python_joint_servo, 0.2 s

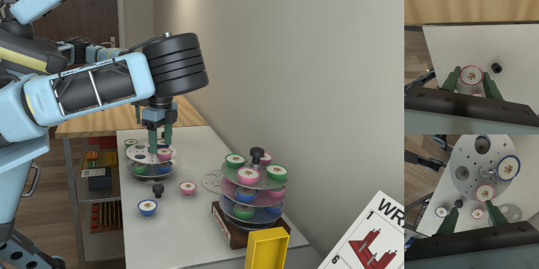R joints 134 29 -109 116 103 -74 135, 417 -96 137, 1 1 -100, 80 59 2, 63. L joints 119 54 -104 105 91 -80 115, 491 292 72, 1 -1 -100, 90 -43 1, 50. Torso joints 441. Camera 139 -879 507, 43 82 -37, 89 -45 5
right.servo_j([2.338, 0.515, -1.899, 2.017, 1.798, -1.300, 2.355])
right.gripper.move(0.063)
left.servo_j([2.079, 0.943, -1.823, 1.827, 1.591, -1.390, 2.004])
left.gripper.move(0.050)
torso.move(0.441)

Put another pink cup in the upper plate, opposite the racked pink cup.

right.servo_j([2.351, 0.687, -1.944, 2.201, 1.740, -1.291, 2.309])
left.servo_j([2.126, 0.854, -1.793, 1.927, 1.631, -1.433, 2.187])
left.gripper.move(0.041)
torso.move(0.440)
